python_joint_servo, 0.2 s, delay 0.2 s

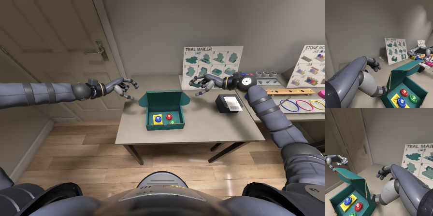R joints 33 47 -25 95 102 -54 4, 561 -174 204, -12 76 -64, 91 34 22, 54, tips 15 12 125, 24 81 125, 6 81 125, -10 40 66, -22 39 59. L joints 111 60 -138 109 50 12 90, 537 151 203, -2 -77 -63, -95 21 -23, 54, tips 15 -12 125, 23 -81 125, 7 -81 125, -10 -40 66, -22 -39 59. Torso joints 702. Base. Head 0 53. Camera 124 0 605, 60 0 -80, 0 -100 0
right.servo_j([0.575, 0.828, -0.445, 1.662, 1.776, -0.941, 0.070])
right.gripper.move(0.054)
right.move_thumb(0.015, 0.012, 0.125)
right.move_index(0.024, 0.081, 0.125)
right.move_middle(0.006, 0.081, 0.125)
right.move_ring(-0.010, 0.040, 0.066)
right.move_little(-0.022, 0.039, 0.059)
left.servo_j([1.937, 1.039, -2.408, 1.895, 0.864, 0.218, 1.578])
left.gripper.move(0.054)
left.move_thumb(0.015, -0.012, 0.125)
left.move_index(0.023, -0.081, 0.125)
left.move_middle(0.007, -0.081, 0.125)
left.move_ring(-0.010, -0.040, 0.066)
left.move_little(-0.022, -0.039, 0.059)
torso.move(0.702)
base.move(0.000, 0.000, 0.000)
head.move(0.000, 0.921)

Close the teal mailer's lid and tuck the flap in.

right.servo_j([0.802, 0.688, -0.561, 1.438, 1.780, -1.194, -0.161])
right.move_ring(-0.010, 0.040, 0.065)
right.move_little(-0.021, 0.039, 0.059)
left.servo_j([2.017, 0.773, -2.542, 1.666, 0.527, 0.467, 1.894])
left.move_ring(-0.010, -0.040, 0.065)
left.move_little(-0.022, -0.040, 0.059)
head.move(0.001, 0.920)
